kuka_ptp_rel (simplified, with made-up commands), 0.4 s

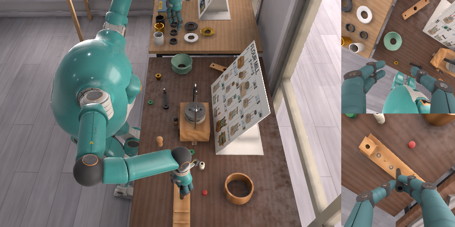R joints 113 108 -106 116 -81 71 -107, 392 -437 114, 0 -1 -100, 71 -71 1, 5, tips 0 -12 144, 12 8 145, -12 13 146. L joints 7 122 43 114 -51 99 -18, 342 315 345, 0 -1 -100, 45 -89 1, 54, tips 0 36 145, 12 -35 146, -12 -35 147. Torso joints 429. Base. Camera 413 -934 1221, -6 62 -79, 100 5 -3

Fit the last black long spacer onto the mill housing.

R: PTP_REL {A1 1.88, A2 1.43, A3 2.83, A4 0.06, A5 1.86, A6 4.57, A7 -0.57}
R: GRIP(0.0)
R: SET_thumb({thumb_x 0.0, thumb_y 1.6, thumb_z -1.2})
R: SET_index({index_x 0.0, index_y -1.9, index_z -1.0})
R: SET_middle({middle_x 0.0, middle_y -3.0, middle_z -2.0})
L: GRIP(54.2)
